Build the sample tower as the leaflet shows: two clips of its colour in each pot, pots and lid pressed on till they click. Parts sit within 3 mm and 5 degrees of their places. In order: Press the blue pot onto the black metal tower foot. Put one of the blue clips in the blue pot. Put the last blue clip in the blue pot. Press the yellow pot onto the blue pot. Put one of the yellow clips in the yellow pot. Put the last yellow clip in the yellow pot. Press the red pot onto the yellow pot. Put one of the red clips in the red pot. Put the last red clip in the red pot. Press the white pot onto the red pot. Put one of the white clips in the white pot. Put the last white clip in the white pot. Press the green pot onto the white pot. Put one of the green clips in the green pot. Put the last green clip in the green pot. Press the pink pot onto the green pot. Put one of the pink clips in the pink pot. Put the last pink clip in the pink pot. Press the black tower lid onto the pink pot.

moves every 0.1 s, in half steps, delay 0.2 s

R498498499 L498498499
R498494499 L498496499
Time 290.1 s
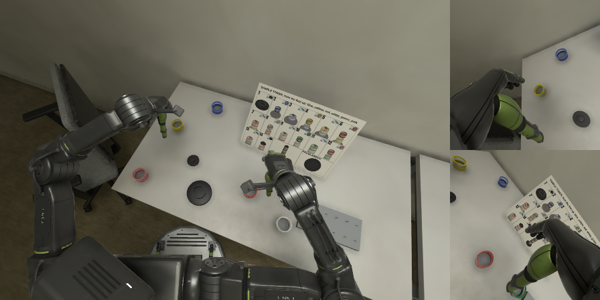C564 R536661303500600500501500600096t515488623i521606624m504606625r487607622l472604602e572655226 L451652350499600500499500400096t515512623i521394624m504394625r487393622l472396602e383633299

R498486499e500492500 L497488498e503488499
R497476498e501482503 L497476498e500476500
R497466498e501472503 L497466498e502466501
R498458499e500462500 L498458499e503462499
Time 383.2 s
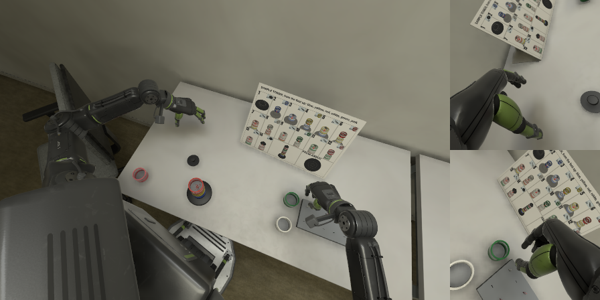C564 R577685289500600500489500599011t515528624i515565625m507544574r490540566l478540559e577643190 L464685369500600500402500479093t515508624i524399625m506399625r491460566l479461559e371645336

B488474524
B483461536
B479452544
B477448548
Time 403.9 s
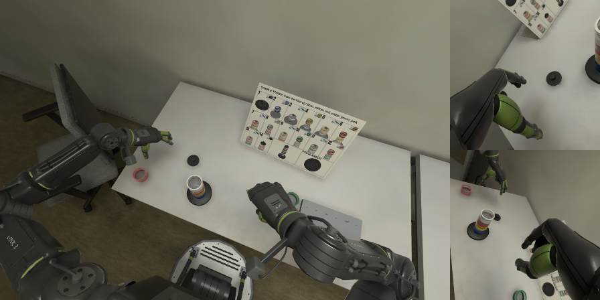C564 R528638273495599510461489591010t515528624i515565625m507543573r490540566l479539559e599639231 L436685337500600500421500438094t515508624i524399626m507399625r490459566l479461559e365631267

R604528491497520498500
R605534494497520498500
R604536496498520499500
R602538495498520499500
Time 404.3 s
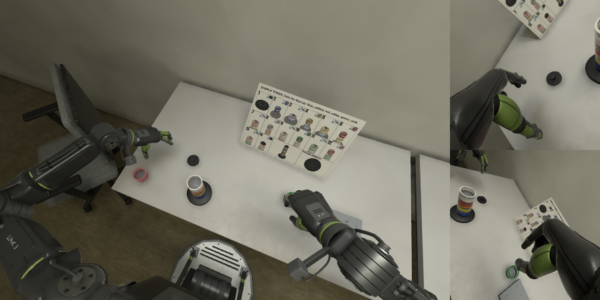C564 R548643271497600509473491596010t515528624i515565625m507543573r490540566l479539559e607641213 L436685337500600500421500438094t515508624i524399626m507399625r490459566l479461559e365631267

R599542493498518499500
R595546490498518499500
R596550489498520499500
R594556485498520499500
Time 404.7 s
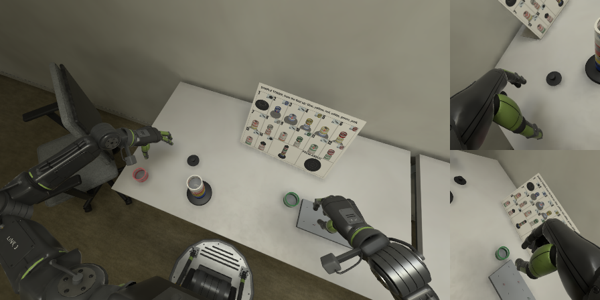C564 R573653270499600507489493599010t515528624i515565625m507543573r490540566l479539559e612638183 L436685337500600500421500438094t515508624i524399626m507399625r490459566l479461559e365631267

R590560483498520499500
R584562481497520501500
R580566481497518501500
R579570478498518499500
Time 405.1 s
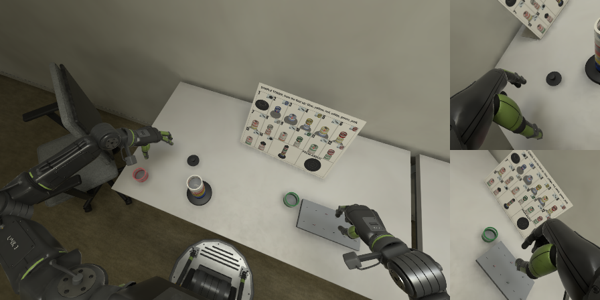C564 R591665267500600505502495600011t515528624i515565625m507543574r490540566l479539559e612626168 L436685337500600500421500438094t515508624i524399626m507399625r490459566l479461559e365631267

R577572477498520499500
R574572475498520499500
R572576474498518499500
R571576476498518499500
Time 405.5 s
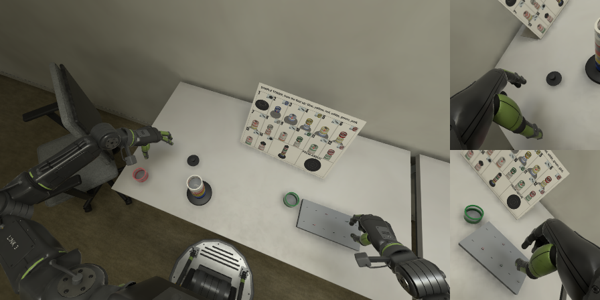C564 R608681262500600503516497599011t515528624i515565625m507543574r490540566l479539559e610611164 L436685337500600500421500438094t515508624i524399626m507399625r490459566l479461559e365631267

R569578476497518501500
R559582480497518501500
R545586483498516499500
R525574490498512499500
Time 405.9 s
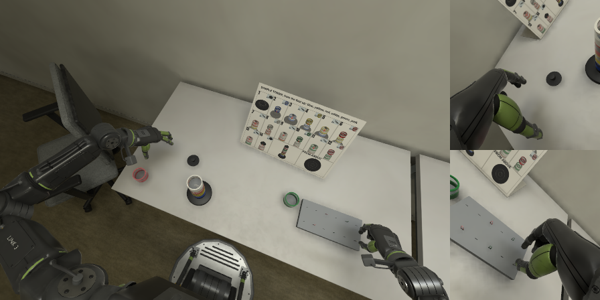C564 R624698257500600501529499596011t515528624i515565625m507543574r490540566l479539559e611616165 L436685337500600500421500438094t515508624i524399626m507399625r490459566l479461559e365631267

R508552495498508499500
R501526498
hold
hold
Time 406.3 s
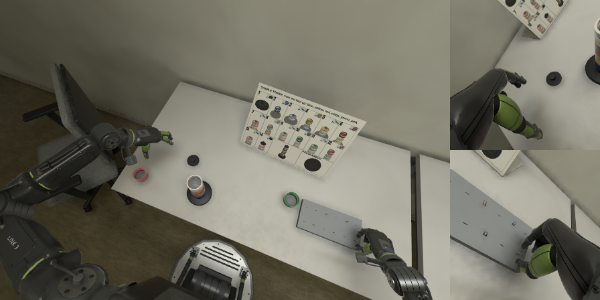C564 R629713255500600500537501593011t515528624i515565625m507543574r490540566l479539559e611630166 L436685337500600500421500438094t515508624i524399626m507399625r490459566l479461559e365631267

hold
hold
hold
R498496499
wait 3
R498500499
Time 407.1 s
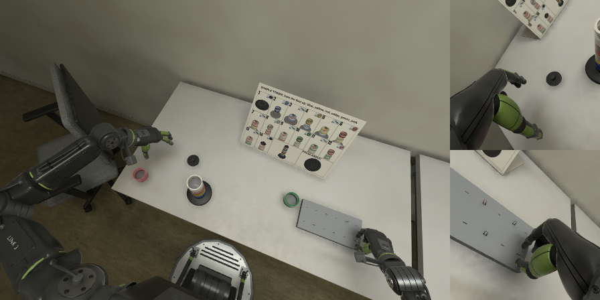C564 R628713255500600500537500593011t515528624i515565625m507543574r490540566l479539559e611630166 L436685337500600500421500438094t515508624i524399626m507399625r490459566l479461559e365631267

R498504499t500504500i500495500
hold
Ri500495500
R498498499t500503500i501495500
Rt500503500i501495500
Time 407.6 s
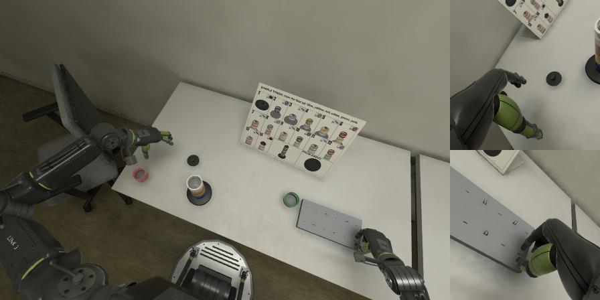C564 R628714256500600500537500593005t515532624i515561625m507543574r490540566l479539559e611630166 L436685337500600500421500438094t515508624i524399626m507399625r490459566l479461559e365631267

Ri501495500
Rt500503500i500495500
Rt500503501i500495500
Rt500503501
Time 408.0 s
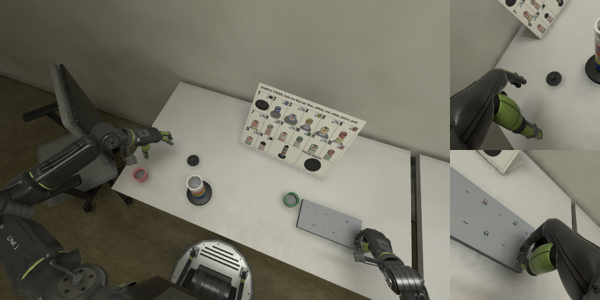C564 R628714256500600500537500593000t515535624i516555626m507543574r490540566l479539559e611631166 L436685337500600500421500438094t515508624i524399626m507399625r490459566l479461559e365631267

Rt500504500
R498494499t500506500
R498478499t500504498i501495498r500500499
R496458500502496501500t501507497i502490497m500501498r500500498l500500498
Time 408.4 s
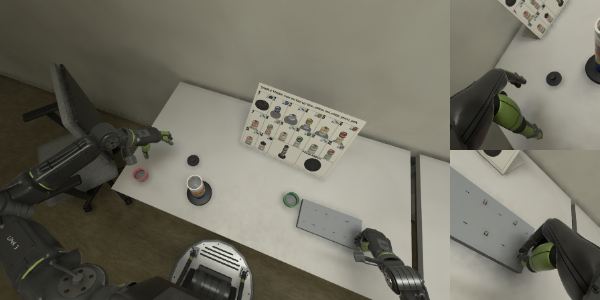C564 R628714256500600500537500593000t515538625i516552626m507543574r490540566l479539559e611631166 L436685337500600500421500438094t515508624i524399626m507399625r490459566l479461559e365631267

R478438505503490499500t501511496i502486495m500500497r500500497l501500497
R455426512503484499500t501511496m500500497r500500497
R429438520503482499500i502489496m500500497r500500497l501501497
R409454526503482499500m500500497r500500497
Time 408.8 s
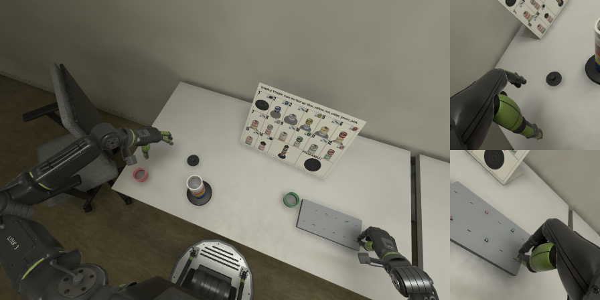C564 R625704257500600501532499595000t515539624i517550625m507543571r490540564l479539557e611624165 L436685337500600500421500438094t515508624i524399626m507399625r490459566l479461559e365631267

R399466530503480499500m500500497r500500497l500501498
R399472530503480499500
R399472530504480500500t502512496m500500497r500500497l500500498
R399472530504480500500
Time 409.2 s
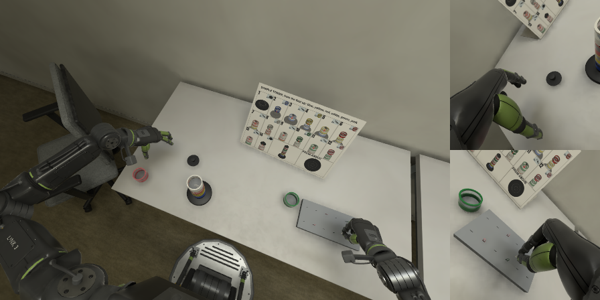C564 R606694263501600503518497598000t515539624i517549625m507543568r490540560l479540554e611622165 L436685337500600500421500438094t515508624i524399626m507399625r490459566l479461559e365631267

R399472530502480501500m500500497r500501498l500501498
R397472530502480501500
R398472531504480500500
R399474530504480500500m500501499r499501499l500501499
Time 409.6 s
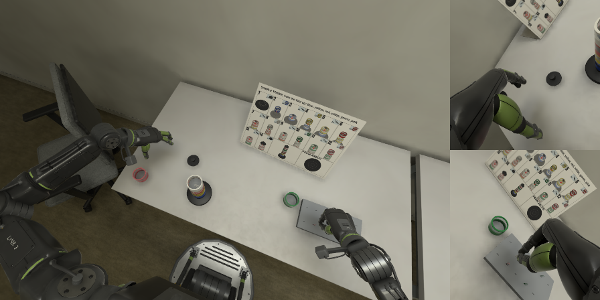C564 R583688270500600505503495600000t515539624i517549625m507543564r490540558l479541552e610638171 L436685337500600500421500438094t515508624i524399626m507399625r490459566l479461559e365631267

R399474530503480502500
R402472529503482502500
R401472528504480500500m500501499r500501499
R401472528503480499500
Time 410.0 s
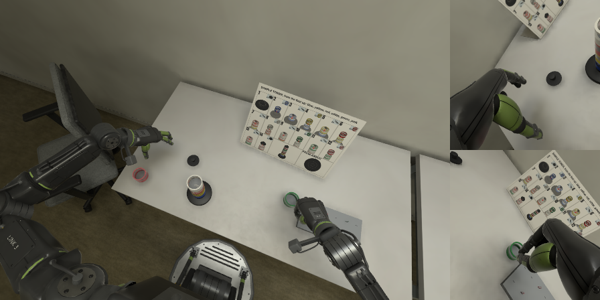C564 R561683278499600508488492599000t515539624i517549625m507544563r490541557l478542551e607654185 L436685337500600500421500438094t515508624i524399626m507399625r490459566l479461559e365631267

R399472530502480501500
R402472529503482502500
R402472529503480502500
R402472529503480502500
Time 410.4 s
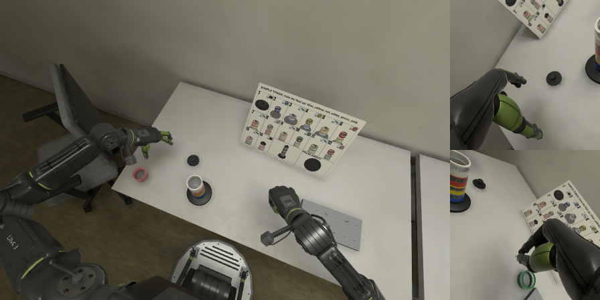C564 R539677285498600510474490596000t515539624i517549625m507545562r490542556l478542551e598663207 L436685337500600500421500438094t515508624i524399626m507399625r490459566l479461559e365631267

R402474529503482502500
R402474529503482502500
R402476529503480502500
R401478528505480503500
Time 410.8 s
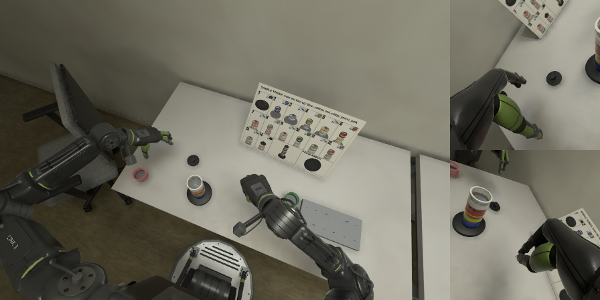C564 R514671293495599511459488590000t515539624i517549625m507545562r490542556l478542551e583666232 L436685337500600500421500438094t515508624i524399626m507399625r490459566l479461559e365631267

R402480529505482503500
R401484528505482503500
R401488528503480502500
R405492528503480502500
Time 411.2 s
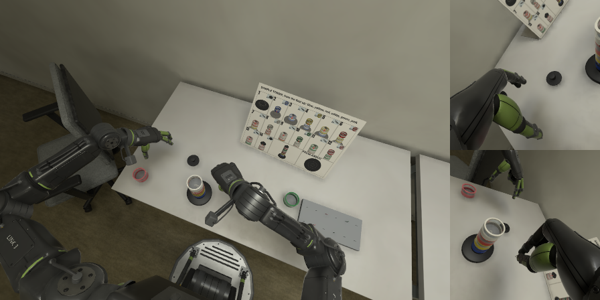C564 R492667301492599513446485583000t515539624i517549625m507545562r490542556l478542551e567664246 L436685337500600500421500438094t515508624i524399626m507399625r490459566l479461559e365631267

R424494524502486504500
R446496516502490504500
R474498505
hold
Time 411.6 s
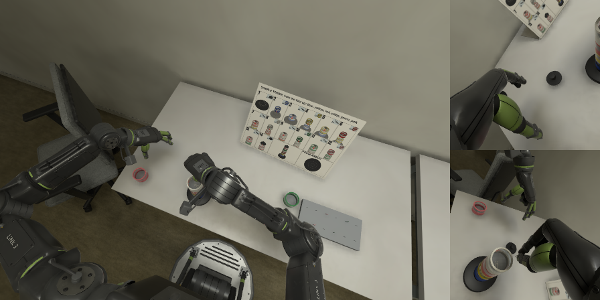C564 R476666306490599512438484576000t515539624i517549625m507545562r490542556l478542551e557661252 L435685337500600500421500438094t515508624i524399626m507399625r490459566l479461559e365631267

R502498497502500501500t503512496i501491497r500501500
hold
R501498498
hold
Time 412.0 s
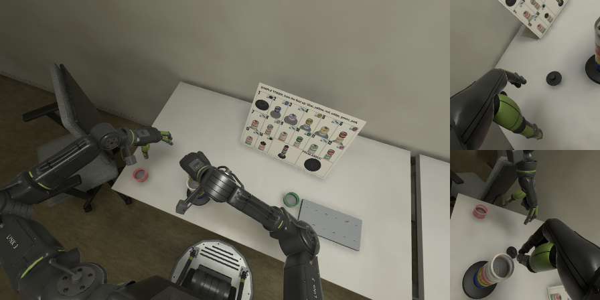C564 R474666307489599513437483575000t516539624i517549625m507545562r490543556l478542551e554661253 L436685337500600500421500438094t515508624i524399626m507399625r490459566l479461559e365631267

hold
R504498498
hold
hold
hold
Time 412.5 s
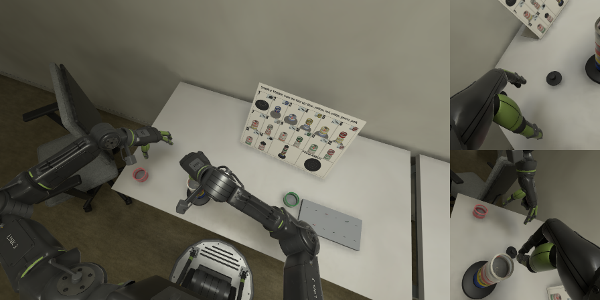C564 R474666307489599513437483575000t516539624i517549625m507545562r490543556l478542551e554661253 L436685337500600500421500438094t515508624i524399626m507399625r490459566l479461559e365631267

R502530489
R504560482
R505568484
R504558490t502509497i501493498
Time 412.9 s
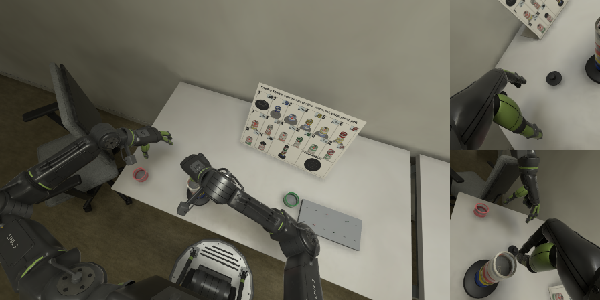C564 R474673305489599513437483575000t516539624i517549625m507545562r490543556l478542551e556665250 L435685337500600500421500438094t515508624i524399626m507399625r490459566l479461559e365631267

R503534495t501503499i501498499
Rt500499500i500501500
R501496498t500496500i500502501
R501490498t500495500i499504501 L507498497t500505499i500495499m500495500
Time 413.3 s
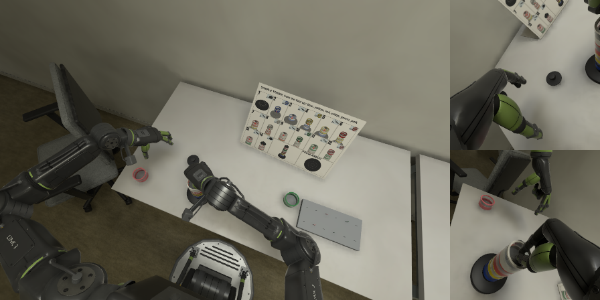C564 R474681304489598513436483575000t516538624i517551625m507545562r490543556l478542551e557669246 L436685337500600500421500438094t515508624i524399626m507399625r490459566l479461559e365631267

R501474498t500492500i498510500m500499505r500499502l501498502 L530500493500504500500
R508458495500504500500t500494500m500498507r500498506l500499503 L559504487500508500500
R531448488498510499500t500494500i499511499m500499505r500499504l500498506 L583508483500510500500e532532536
R558446482497516498500t500498500m500498504l500499504 L599508481500512500500e540538541
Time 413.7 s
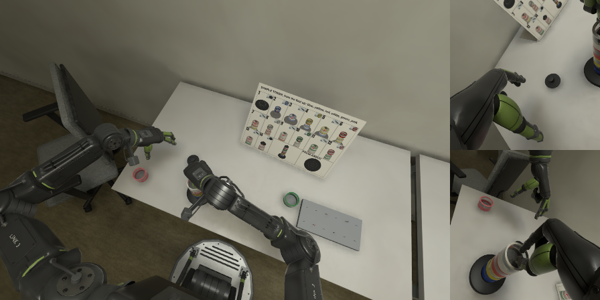C564 R475677304489599513438483576006t515530624i516559626m507544567r490541559l478541553e557667248 L442686336500600500420500441096t515512623i524395624m507394625r490459566l479461559e368634270

R584464474497520498500i500504500m500499504r500500502 L604508480500512500500e550542545
R597488468497522498500l500500502 L605508478500514500500e558540547
R601506466497522498500r500500502 L604508477500514500500
R600512468497520498500m499501502r500500502 L601508478500512500500
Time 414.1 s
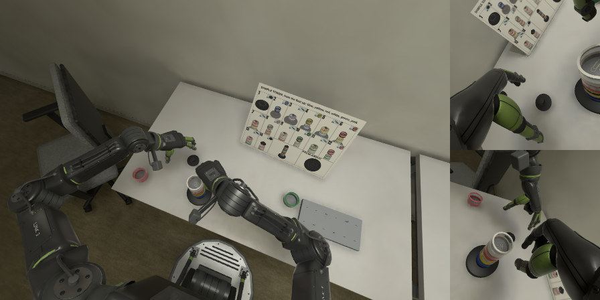C564 R491669299492599513449485585011t515528624i515566625m507542572r490541562l478540557e567665244 L464688332500600500414500449096t515512623i524394624m507394625r490459566l479461559e379642280

R599518469497520498500r500500502l501500501 L598510478500512500500
R600522468497520498500r500500502l501500501e570502433 L601510478501514498500
R600524468497520498500 L602508476501514498500
R600526468497522498500r500499501 L602508471502512501500
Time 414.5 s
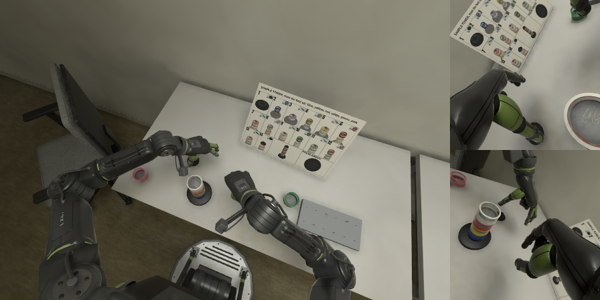C564 R510673293495599512461487591011t515528624i515566625m506543573r490541564l478539559e578667235 L483690328500600499410500456096t515512623i524394624m507394625r490459566l479461559e390648286

R599528469497522498500r500499501 L599510469502512501500
R598528471496522500500 L599508469501514498500
R596528470496520500500 L598510467500514500500
R596528470497520498500 L598508467500512500500
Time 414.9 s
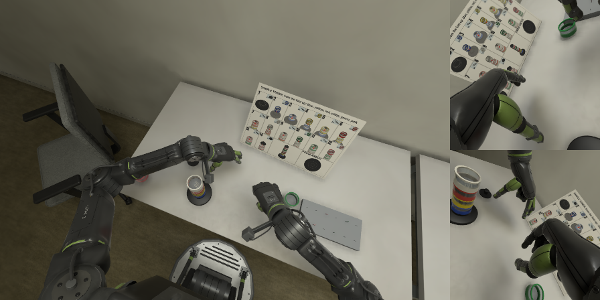C564 R532679287497599510476489597011t515528624i515566625m506543574r490540566l479540559e591667217 L505693322500600500406500465096t515512623i524394624m507394625r490459566l479461559e407654293

R596528470497520498500 L597508464501512498500
R596528470496522500500 L596510463501512498500
R596526470496522500500 L594510462501514498500e586500501
R595526472497520498500 L592508458501514498500
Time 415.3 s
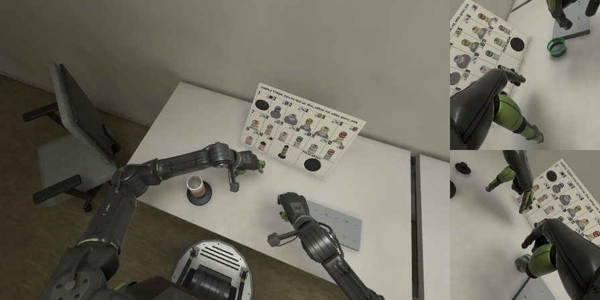C564 R557686279499600507494493600011t515528624i515566625m506543574r490540566l479540559e603660192 L530695313500600500403500476096t515512623i524394624m507394625r490459566l479461559e432658295

R595528472497522498500 L590508457501512498500
R596528470497522501500 L592508458501512498500
R593526471497520501500 L591508460500512500500
R595526472496522500500 L589514459500512500500
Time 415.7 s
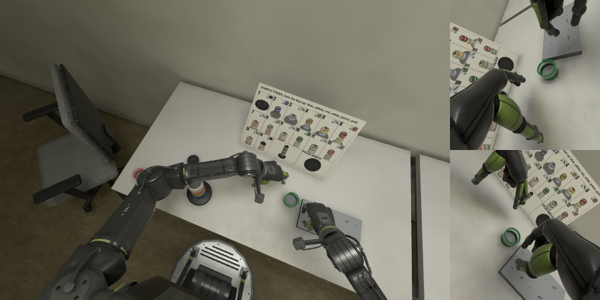C564 R578693273500600505510496599011t515528624i515566625m506543574r490540566l479540559e608648176 L551698304500600500401500486096t515512623i524394624m507394625r490459566l479461559e451657293

R595528472496522500500 L583530460499514497500e583478476
R593532471498520499500 L570544466499512497500e571468480
R584544474498520499500 L542550481501508498500e550478484
R570556477497520501500 L516546493501506498500e526494488
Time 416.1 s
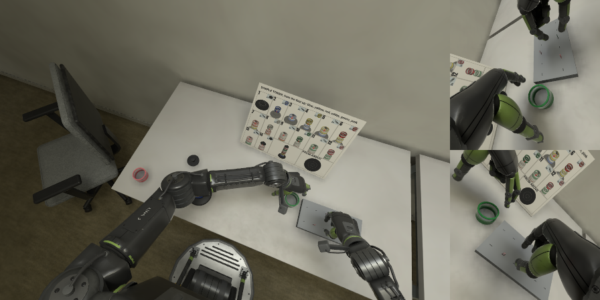C564 R600699266500600502525498597011t515528624i515566625m506543574r490540566l479540559e610636168 L569704295499600499400499496096t515512623i524394624m507394625r490459566l479461559e469653288

R539556486497516501500 L500526500e509500494
R511548493498510499500
R499528497 L496498500
hold
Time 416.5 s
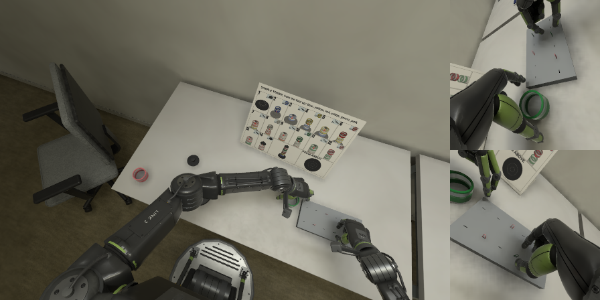C564 R610712263499600500536500593011t515528624i515566625m506543574r490540566l479540559e609639167 L572711294500600500400500499096t515512623i524394624m507394625r490459566l479461559e472652286

hold
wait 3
R496496500 L496498500
hold
R496496500
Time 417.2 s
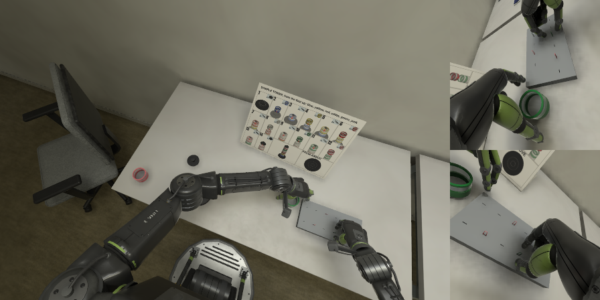C564 R610713263500600500536500593011t515528624i516566625m506543574r490540566l479540559e609641167 L572711294500600500400500499096t515512623i524394624m507394625r490459566l479461559e472652286

L497496498
hold
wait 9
L499508494t500490501i500508501m500506500
L499516490t500484501i500515501m500512500
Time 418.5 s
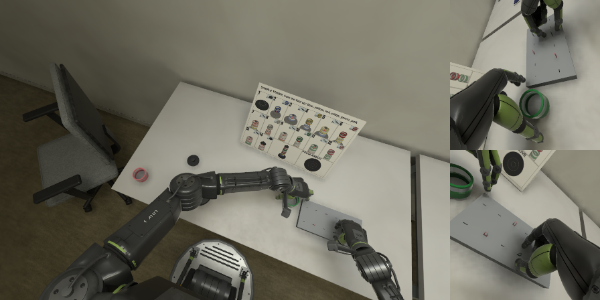C564 R610713263500600500536500593011t515528624i515566625m506543574r490540566l479540559e609641167 L571711294500600500400500499096t515512623i524394624m507394625r490459566l479461559e472652286

L498516492t500485501i500514501m500512500
L498510496t500487500i500511500m500512500
L497504498t500486500i500511500m500512500
L497502498t500487500i500510500m500512500
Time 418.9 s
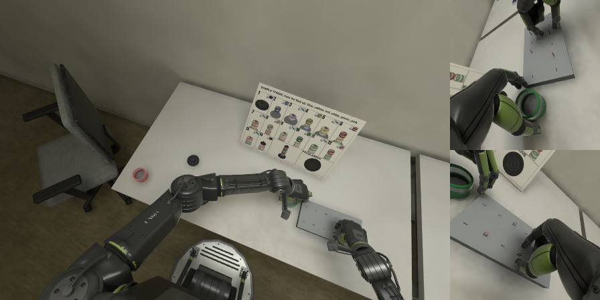C564 R610713263500600500536500593011t515528624i516566625m506543574r490540566l479540559e609641167 L572714293500600500400500499074t515496624i524410626m507406625r490459566l479461559e473654285

Lt500495500i500510500m500512500
L498494499t500501500i500500499m499500500
L496466500500504500500t501485498i499506499m499504499r500500499l500499499e499472516
L489432503501508498500t503466492i499513498m499511497r500500497l501500497e492454532
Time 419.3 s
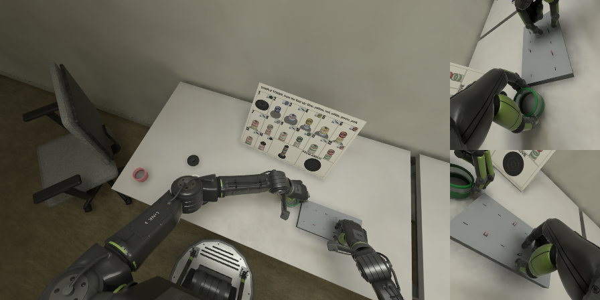C564 R610713263500600500536500593011t515528624i515566625m506543574r490540566l479540559e609641167 L572715293500600500400500499053t515488625i524420626m507419626r490459566l479461559e473654285

L473410509501510498500t504458487i498520497m500519495l501499497e473452540
L457404516500510500500t503461488i498521497r500500497e459466536
L438410525500512500500t503459486i498525495m500523493r499500497l501500498
L423422533498512499500l500500498
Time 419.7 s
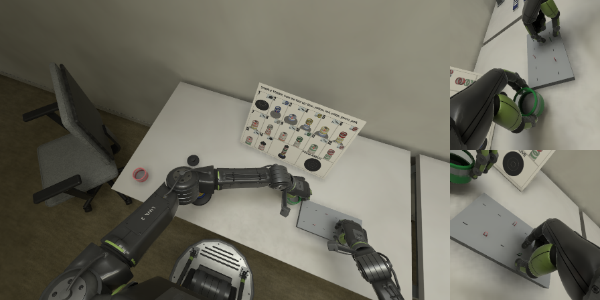C564 R610713263500600500536500593011t515528624i515566625m506543574r490540566l479540559e609641167 L568701295500600501400500505050t515483624i524419625m506418625r491459563l479461557e466645293

L417428536497512501500t504461487i498523496m500522494r500500497l500500498
L415430535499512502500t504463489i498520496m500519495l500500498
L412434533500514500500t503467491i498518497m499517496r500499497l500499498
L408438530500514500500t503470493i498516498m499515497l500499498
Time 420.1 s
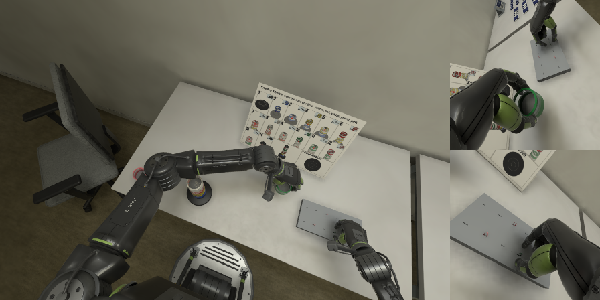C564 R610713263500600500536500593011t515528624i516566625m506543574r490540566l479540559e609641167 L554686301501600500401501512049t514484624i524420625m506419625r490460560l479460554e454641299

L404444523499512502500t503473494i498515498m500514497e423474514
L398448517499512502500t503475494i499514498m500513497r500499498l500499499e419476509
L395454510500512500500t503476495i499513498l500499499e416484502
L393462502500512500500t502473494i498515498m500514497r500499499e413490496
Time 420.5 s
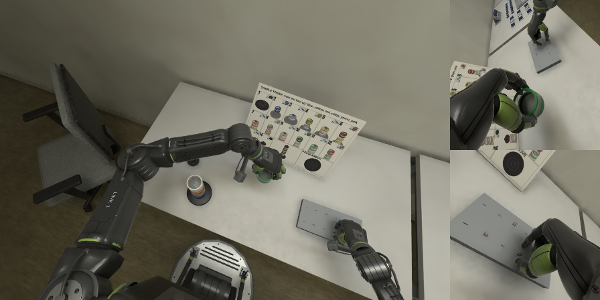C564 R610713263500600500536500593011t515528624i516566625m506543574r490540566l479540559e609641167 L532672309500600501403500522050t515484624i524420625m506419625r490459557l478459552e433635304

L390468496499512502500t502468491i498518497m500516496r499499500e410490489
L389474490497512501500t503465490i498519497m500517496
L389480486497512501500m500518496
L388486480499514502500t503464490
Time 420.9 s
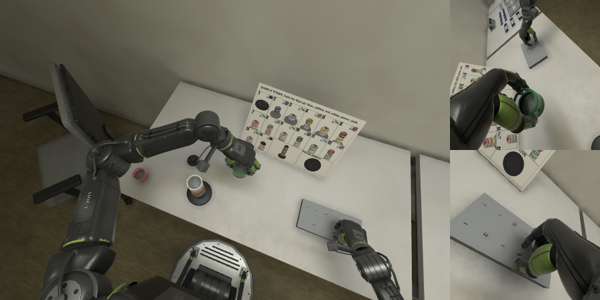C564 R610713263500600500536500593011t515528624i515566625m506543574r490540566l479540559e609641167 L509664309500600501405500531050t515484624i524420625m506419625r490458556l478458551e413633302

L388490476499514502500
L392492473500512500500t503465490
L409494477500510500500t503467491i498517497m499516496
L432496481499508502500t503469492
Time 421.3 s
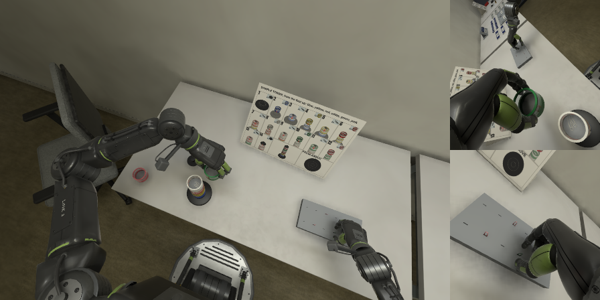C564 R610713263500600500536500593011t515528624i515566625m506543574r490540566l479540559e609641167 L489662306500600501408500539050t515484624i524420625m506419625r489457556l478458551e398632296

L461498490t502470492i498516497m500515496
Lt502470493i499516498
Li499515498m500514497
hold
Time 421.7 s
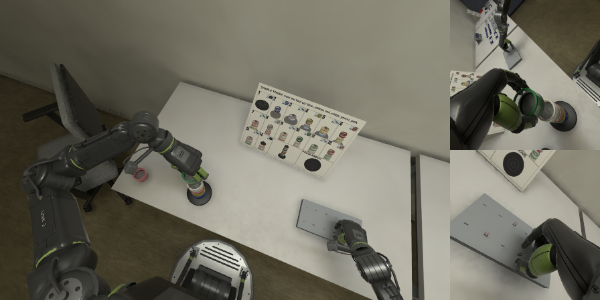C564 R609713263500600500536500593011t515528624i515566625m506543574r490540566l479540559e609641167 L474661302500600501410500544050t515485624i524420625m506419625r489457556l478458551e386631289

Lt502471493
Le504512500
Le513534501
Lt502470493i498516498e518546502
